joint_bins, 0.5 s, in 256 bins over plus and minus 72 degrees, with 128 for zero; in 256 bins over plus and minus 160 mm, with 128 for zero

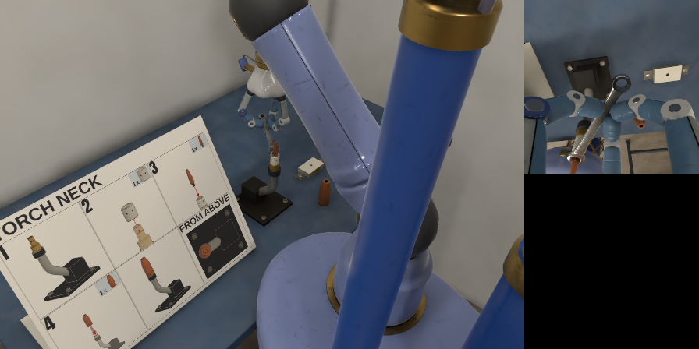R joints -42 36 -61 105 35 63 76, 493 -27 1022, -3 0 -100, -32 -95 1, 6, tips 0 -17 132, 7 4 133, -7 4 133. Torso joints 581. Base. Camera -265 391 1619, 67 -36 -65, -46 -89 2

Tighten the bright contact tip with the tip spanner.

128 128 128 128 128 128 130 0 128 128 128 128 128 128 128 128 128 128 128 128 128
